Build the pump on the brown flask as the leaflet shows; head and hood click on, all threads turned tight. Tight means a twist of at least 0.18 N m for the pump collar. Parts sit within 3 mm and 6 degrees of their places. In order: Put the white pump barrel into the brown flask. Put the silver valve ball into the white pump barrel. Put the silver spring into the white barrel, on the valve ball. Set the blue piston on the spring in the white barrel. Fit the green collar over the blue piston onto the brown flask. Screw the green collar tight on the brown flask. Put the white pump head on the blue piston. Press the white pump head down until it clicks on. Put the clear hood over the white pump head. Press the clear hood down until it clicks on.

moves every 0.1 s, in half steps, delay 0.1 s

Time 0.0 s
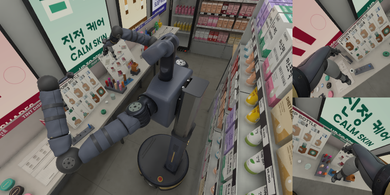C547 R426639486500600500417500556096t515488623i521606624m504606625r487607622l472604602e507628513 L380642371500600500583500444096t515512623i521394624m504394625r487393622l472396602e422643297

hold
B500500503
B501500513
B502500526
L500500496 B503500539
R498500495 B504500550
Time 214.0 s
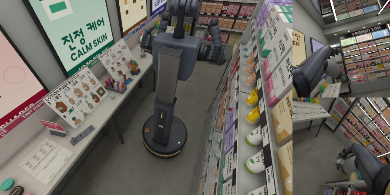C547 R640656594503599514527486595014t515531624i523559626m507562625r490543556l478542551e648666508 L575598616571541557494585447096t515512623i521394624m504394625r487393622l472396602e515675563

B454499526
R491492490 L490494488 B446498531
B440498534
B436498536
B434498535
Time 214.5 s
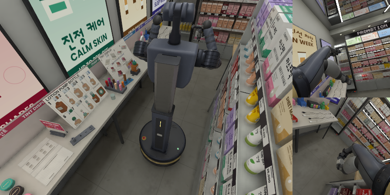C547 R616655580502599514517486597014t515531624i523559626m507562625r490543556l478542551e633666495 L549597594565541565500585447096t515512623i521394624m504394625r487393622l472396602e495675537

B436498536
B440498534
B446498530
R502502505 B454499525
B465499519
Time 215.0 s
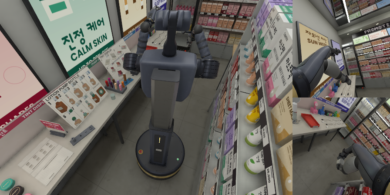C547 R589655557500599514505486599014t515531624i523559626m507562625r490543556l478542551e617666476 L520597562556540572506585448096t515512623i521394624m504394625r487393622l472396602e474675499

L506502507 B477499513
R504504506 L505502508 B489500506
B498500504
B501500510
B501500520
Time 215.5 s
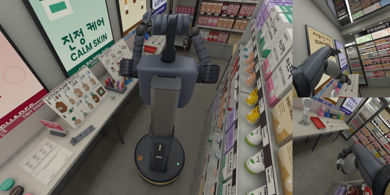C547 R581655549500599514501486599014t515531624i523559626m507562625r490543556l478542551e612666469 L513597551553540575509585448096t515512623i521394624m504394625r487393622l472396602e469675486

L494498498 B500500529
R493494495 B500500538
B499500545
R497500501 L498500499 B500500552
B500500558
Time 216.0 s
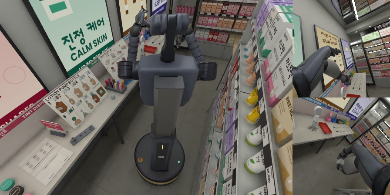C547 R563655555498599514489486598014t515531624i523559626m507562625r490543556l478542551e603666479 L495597550544541580514585449096t515512623i521394624m504394625r487393622l472396602e459674480

L498500499 B500500564
B500500569
R497498497 B500500574
B500500578
R498500499 B500500581
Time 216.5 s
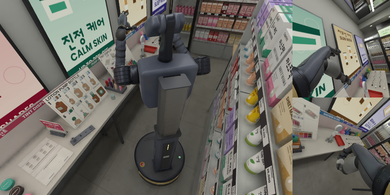C547 R524655560495599513466486593014t515531624i523559626m507562625r490543556l478542551e581666495 L458597538523541588526585454096t515512623i521394624m504394625r487393622l472396602e441674462

B500500583
B500500584
L499500497 B500500583
B500500583
B500500581
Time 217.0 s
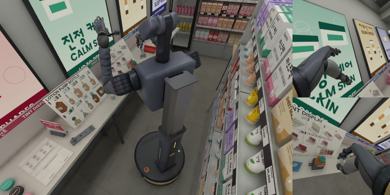C547 R474655552491599511439486578014t515531624i523559626m507562625r490543556l478542551e548666508 L418597512496541591539585464096t515512623i521394624m504394625r487393622l472396602e424675433

B500500579
B500500574
B500500570
L502498501 B500500565
B500500559
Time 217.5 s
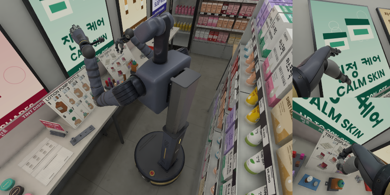C547 R431655532489599508420486558014t515531624i523559626m507562625r490543556l478542551e515666510 L390597477470541586548585477096t515512623i521394624m504394625r487393622l472396602e418675404

B500500552
R504500501 L504500501 B500500545
B500500537
B500500529
R501498503 L501498503 B500500520
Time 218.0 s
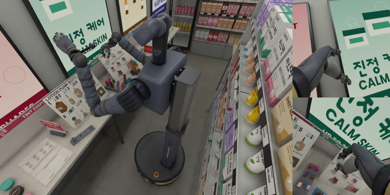C547 R408655512487599506410486542014t515531624i523559626m507562625r490543556l478542551e494666507 L377597451454541579551585486096t515512623i521394624m504394625r487393622l472396602e418675384

B500500511
R503500503 L500500504
hold
hold
hold
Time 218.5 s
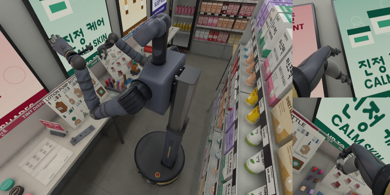C547 R404655508487599505409486538014t515531624i523559626m507562625r490543556l478542551e490666506 L375597446451541577552585488096t515512623i521394624m504394625r487393622l472396602e419674380

hold
hold
Re511486521
Re524466545
Re530452556
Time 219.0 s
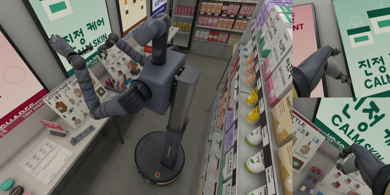C547 R404655508487599505409486538014t515531624i523559626m507562625r490543556l478542551e491665508 L375597446451541577552585488096t515512623i521394624m504394625r487393622l472396602e419675381

Rt500512497e531446554
R500498500t500511497i500495498e530440552
Rt500512497e527438547
Re526438540
Rm499493497e523436534
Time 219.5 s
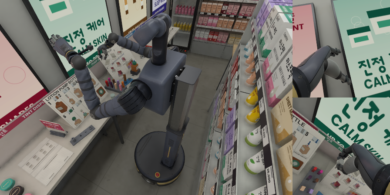C547 R404655508487599505409486538014t515531624i524558625m507562625r490543556l478542551e499650521 L375597446451541577551585488096t515512623i521394624m504394625r487393622l472396602e419675381

Rt501513496e521434529
Rt502514496i498495498m499492497e519434524
R501498498t502515495i498494498m500492496e518432520
Re514434514
Rt501515496e515432512
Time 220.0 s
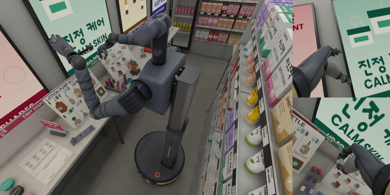C547 R404655508487599505409486539014t515531624i523558625m506562625r490543556l478542551e504633529 L375597446451541577552585488096t515512623i521394624m504394625r487393622l472396602e419674381

Re512432507 Le499502502
Re511448504
hold
hold
R500500500
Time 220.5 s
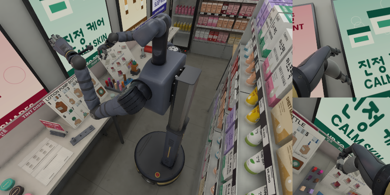C547 R404655508487599505409486539014t515531624i523558625m506562625r490543556l478542551e507619530 L375597446451541577551585488096t515512623i521394624m504394625r487393622l472396602e419675381

hold
hold
R506500502500504500500
R515502510500510500500
R533506521498520499500
R546510530496528499500e534498513
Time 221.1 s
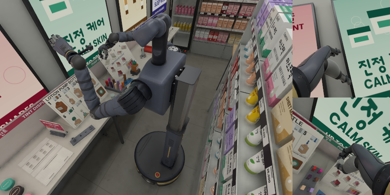C547 R406656510487599505411486543014t515531624i523558625m506562625r490543556l478542551e508619530 L375597446451541577552585488096t515512623i521394624m504394625r487393622l472396602e419675381

R556512538496534499500e534494511
R558512539497538497500
R558512539497538497500
R554510537497536497500t501516495i499493498
R554514539497536497500
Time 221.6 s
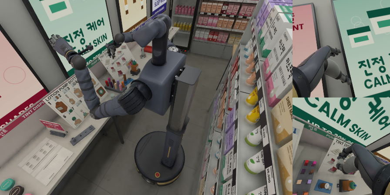C547 R421659520491599505429489570014t515531624i523558625m506562625r490543556l478542551e517619533 L375597446451541577552585488096t515512623i521394624m504394625r487393622l472396602e419675381

R552514539498538499500
R550516538498538499500
R549516540497536497500
R549516542497536497500e520502503
R549520546497538497500e522502504
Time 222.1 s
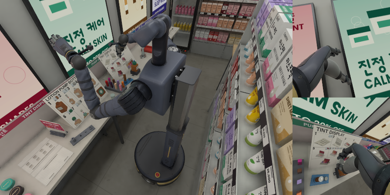C547 R435663530494600505457493590014t515531624i524558626m506562625r490543556l478542551e524621535 L375597446451541577552585488096t515512623i521394624m504394625r487393622l472396602e419675381

R548524548497536497500e525502503
R548526550496536499500
R545524551496538499500
R541526551497538497500
R540528553497536497500
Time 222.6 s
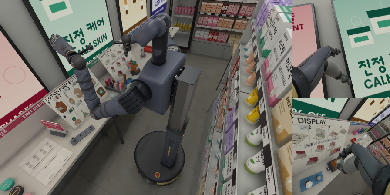C547 R448669543497600503490496599014t515531624i524558626m506562625r490543556l478542551e531623536 L375597446451541577551585488096t515512623i521394624m504394625r487393622l472396602e419675381

R538530553497536497500
R539528551496536499500
R537530550496536499500
R533536544499532497500e500506500
R525546535499526497500
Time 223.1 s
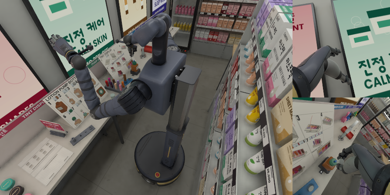C547 R459678557499600500524500597014t515531624i524558626m506562625r490543556l478542551e534626536 L375597446451541577551585488096t515512623i521394624m504394625r487393622l472396602e419674381

R514544520500516500500
R505538508
R502524501
hold
hold
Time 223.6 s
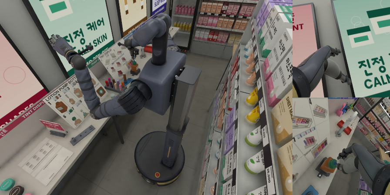C547 R461687561500600500533500594014t515531624i524558626m506562625r490543556l478542551e533629536 L375597446451541577552585488096t515512623i521394624m504394625r487393622l472396602e419675381

hold
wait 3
R500506500501500503500t501520493i498492497m499491497
R499512502504500506500t501523491i498490496m499489496
R499516502504500506500
R500512500503500503500t501519493i498491496m500489495
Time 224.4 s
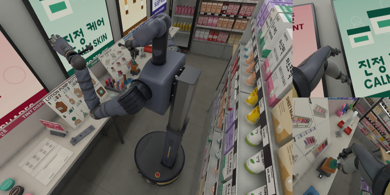C547 R461689561497600502533499594012t515533624i524557625m506563626r490543556l478542551e534629536 L375597446451541577552585488096t515512623i521394624m504394625r487393622l472396602e419675381

R500510500i499495498m500487494
R498510499t500515495i499497499m500484493
R498512499t499511497i500499500m500486494
R497516501t500513496i500499500m499485494
R497520501t500516494i500498499m499484493
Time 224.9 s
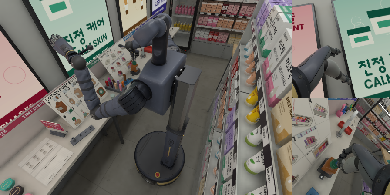C547 R461691561496600503533498594007t516536623i522550623m507564626r490543556l478542551e534630536 L375597446451541577551585488096t515512623i521394624m504394625r487393622l472396602e419675381

R496522500t500519493i500497499m499483493
R497514501500500500500t502514494i499494498m500493497
hold
hold
hold
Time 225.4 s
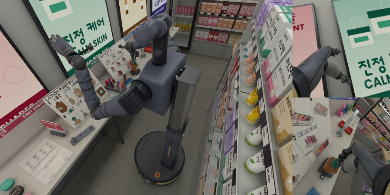C547 R461692561496600504533498594000t516543621i523551623m506556623r490543556l478542551e534631535 L375597446451540577551585488096t515512623i521394624m504394625r487393622l472396602e419675381

hold
hold
hold
hold
hold
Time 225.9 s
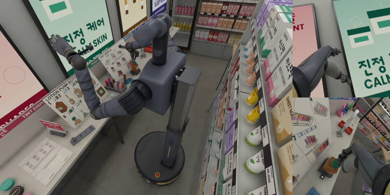C547 R461692561496600504533498594000t516543621i523551623m506556623r490543556l478542551e534631535 L375597446451540577551585488096t515512623i521394624m504394625r487393622l472396602e419675381

hold
hold
hold
hold
hold
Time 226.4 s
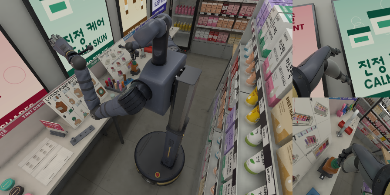C547 R461692561496600504533498594000t516543621i523551623m506556623r490543556l478542551e534631535 L375597446451540577551585488096t515512623i521394624m504394625r487393622l472396602e419675381

hold
hold
hold
hold
hold
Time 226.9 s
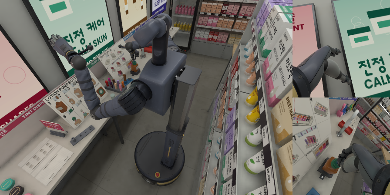C547 R461692561496600504533498594000t516543621i523551623m506556623r490543556l478542551e534631535 L375597446451540577551585488096t515512623i521394624m504394625r487393622l472396602e419675381

hold
hold
hold
hold
hold
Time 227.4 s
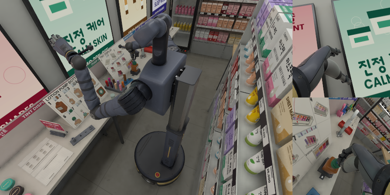C547 R461692561496600504533498594000t516543621i523551623m506556623r490543556l478542551e534631535 L375597446451540577551585488096t515512623i521394624m504394625r487393622l472396602e419675381

R500504500
R500490500498498499500t502514494
R500470500500490500500t501506498i499500500m500498499r500499502l500499501
R497448497502482501500t500489502i502513502m500511502r500499504l501499503
R492434482504472501500t499477504i503521502m500521504r500498508l501497506e523474502
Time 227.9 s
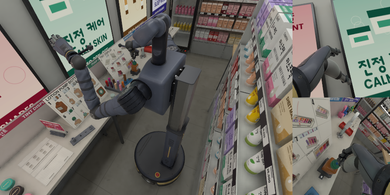C547 R461688561496600503528498596000t516544621i523553624m506554622r490542557l478541551e535630536 L375597447451541577552585488096t515512623i521394624m504394625r487393622l472396602e419675381

R483432466504466501500t499476503i501520501m500518502r500499505l501498507e516470502
R468442448503462499500m500510501
R459454433503462499500t500494500r500500502l500500502
R453458425504462501500i499501500r500500502l500500501
R453460425504462501500r500500502
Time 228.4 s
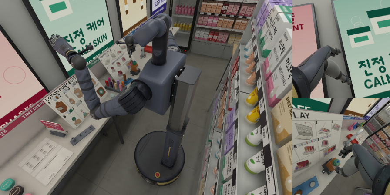C547 R453673549495600505496495600040t515520624i524575625m506574625r490540564l478539559e537624536 L375597446451541577552585488096t515512623i521394624m504394625r487393622l472396602e419675381

R455460426504460501500r500500502
R453462425502460501500e467482496
R451466424503462499500e463480497
R449470425503462499500e457484495
R446476427504462501500e456488492
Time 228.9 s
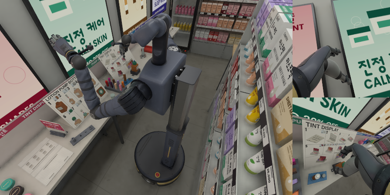C547 R440663529493600506461491592040t515519624i523575625m506574626r490540566l478539559e529621536 L375597446451541577551585488096t515512623i521394624m504394625r487393622l472396602e419675381

R444480426504462501500
R442484425502462501500
R440486426502462501500
R439492428502462501500
R437496429504462501500
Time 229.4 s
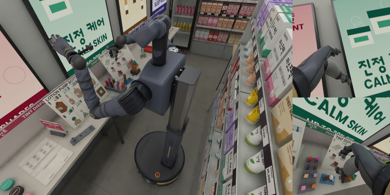C547 R424658509490599506431489572040t515519624i523575625m506574626r490540566l478539559e516618533 L375597446451541577552585488096t515512623i521394624m504394625r487393622l472396602e418675381

R435498429504462501500e444492479
R435500429504462501500
R440498433502464501500
R447502442502468501500
R460500457501476503500
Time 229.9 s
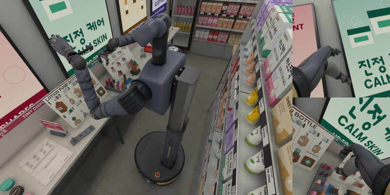C547 R407658491489599506411487544040t515519624i523575625m506574626r490540566l478539559e501618527 L375597446451541577552585488096t515512623i521394624m504394625r487393622l472396602e419675381

R476500474501484503500
R490498488
hold
hold
hold
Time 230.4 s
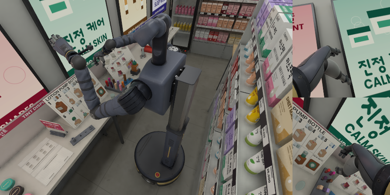C547 R402657486487599505407486535040t515519624i523575625m506574626r490540566l478539559e496619525 L375597446451541577552585488096t515512623i521394624m504394625r487393622l472396602e419675381

hold
Re497530501
Re491562495
Re492576493
Re488582485
Re485582477
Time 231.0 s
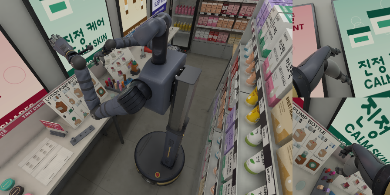C547 R402657486487599505407486535040t515519624i523575625m506574626r490540566l478539559e494629524 L375597446451541577551585488096t515512623i521394624m504394625r487393622l472396602e419675381

Re488580474
Re485578467
R500500500e483576460
Re481574453
Re482570446
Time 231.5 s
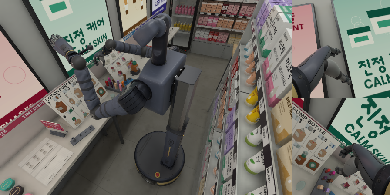C547 R402657486487599505407486535040t515519624i523575625m506574626r490540566l478539559e491650516 L375597446451541577552585488096t515512623i521394624m504394625r487393622l472396602e419675381

Re481566442
Re479560437
Re479556430
R500502500e482542440
Re490520469
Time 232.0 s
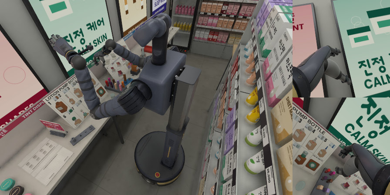C547 R402657486487599505407486535040t515519624i523575625m506574626r490540566l478539559e485667500 L375597446451541577552585488096t515512623i521394624m504394625r487393622l472396602e419674381

R502500501
hold
hold
hold
B499500494
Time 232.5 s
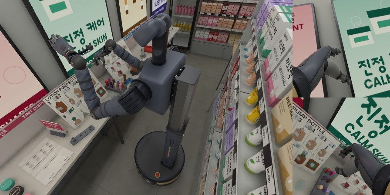C547 R402658486487599505408486535040t515519624i523575625m506574626r490540566l478539559e484670496 L375597446451541577552585488096t515512623i521394624m504394625r487393622l472396602e419675381

B497500481
L503500503 B495500462
R505500504 B494500447
L506498507 B493500437
R505500504 B492501433
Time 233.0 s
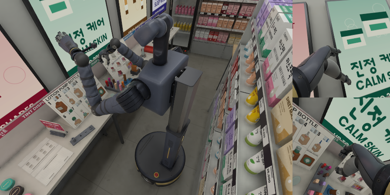C547 R413658496487599507411486544040t515519624i523575625m506574626r490540566l478539559e495670499 L382597459459541582550585483096t515512623i521394624m504394625r487393622l472396602e420675390

B491501434
B492500441
B494500453
B496500468
R494500498 B498500485
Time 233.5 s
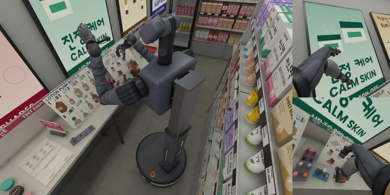C547 R442657516489599509423485563040t515519624i523575625m506574626r490540566l478539559e523670500 L404597487478541589545585472096t515512623i521394624m504394625r487393622l472396602e424675411

R493500497 L495502496 B500500494
B500500491
B500500480
L503498503 B500500470
R507500505 B500500462
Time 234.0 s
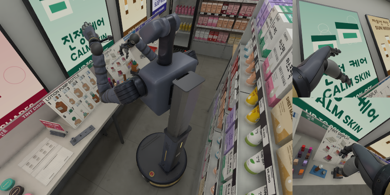C547 R448658519490599510427486567040t515519624i523575625m506574626r490540566l478539559e528670499 L408597492483541590544585470096t515512623i521394624m504394625r487393622l472396602e426675416

R505500504 L505500504 B500500455
L502500501 B500500447
R501500498 B500500441
B500500435
R504500501 B500500430
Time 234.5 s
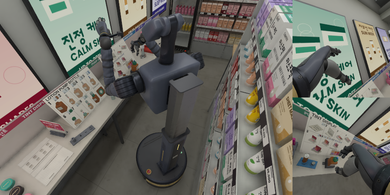C547 R472658532492599512440486579040t515519624i523575625m506574626r490540566l478539559e548670498 L428597513499541591537585463096t515512623i521394624m504394625r487393622l472396602e432675434

L504500501 B500500425
B500500421
B500500419
B500500417
B500500416
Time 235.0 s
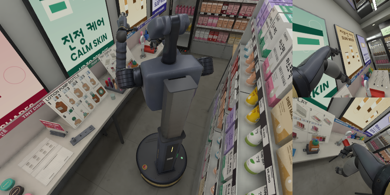C547 R514658542495599513464486592040t515519624i523575625m506574626r490540566l478539559e576670488 L466597536525541588525585454096t515512623i521394624m504394625r487393622l472396602e447675459

B500500416
B500500417
R501498498 L501498498 B500500420
B500500423
B500500427
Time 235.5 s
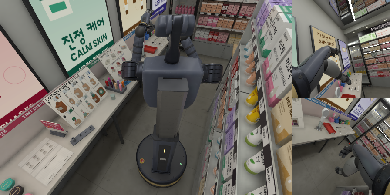C547 R561658539499599514494486599040t515519624i523575625m506574626r490540566l478539559e603670469 L513597548550541576510585448096t515512623i521394624m504394625r487393622l472396602e472675481

R498500499 B500500431
B500500437
B500500443
L496500499 B500500450
B500500458
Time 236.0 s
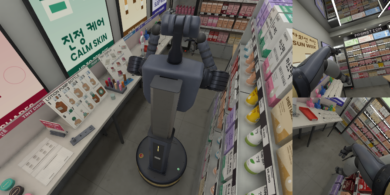C547 R596658526503599514519486597040t515519624i523575625m506574626r490540566l478539559e620670448 L552597546568541561497585447096t515512623i521394624m504394625r487393622l472396602e495674492

B500500466
R497500501 L497500501 B500500474
B500500483
R495498502 L495500502 B500500492
B496500500
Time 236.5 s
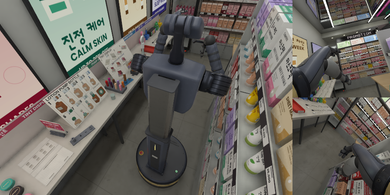C547 R611658517504599514530486594040t515519624i523575625m506574626r490540566l478539559e626670436 L570597542574541553491585448096t515512623i521394624m504394625r487393622l472396602e507675495

B487500507
B475500514
R496496492500500500500 L495494490 B463499521
B453499526
L493494491 B445499529
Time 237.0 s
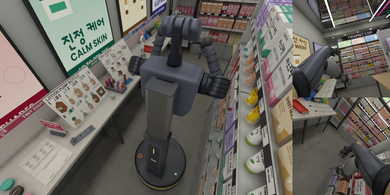C547 R603658513504599513527486595040t515519624i523575625m506574626r490540566l478539559e620670431 L561598536573541555492585447096t515512623i521394624m504394625r487393622l472396602e499675486

R497498497 B439498532
B435498535
B433498535
B434498534
B438498534
